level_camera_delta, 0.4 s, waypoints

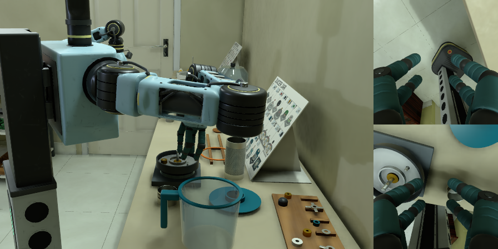R 14 397 979, -15 99 -3, 24 1 -97, 33, tips 19 -25 131, 19 25 131, -19 25 131, -19 -24 131. L -270 306 1441, 1 100 0, 85 -1 -53, 42, tips 18 29 131, 19 -29 131, -19 -29 131, -19 29 131. Base. Camera 521, 1 31 95, 100 -2 0

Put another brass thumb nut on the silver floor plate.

R634508392499534499500t500500501i500500500m500500500r500499500 L500500500500500500501t500500500i500500500m500499500 B500500500
